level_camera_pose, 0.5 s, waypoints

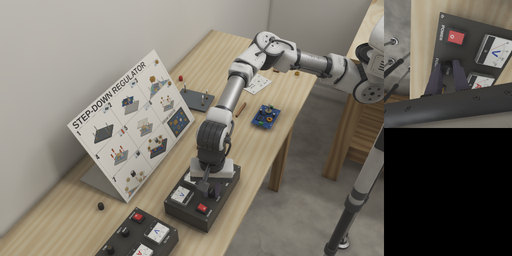R 24 850 616, -1 100 -1, -100 -1 7, 20. Base. Camera 930, -3 70 72, 100 4 0
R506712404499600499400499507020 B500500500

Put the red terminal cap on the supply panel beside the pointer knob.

R506712404499600499400499508030
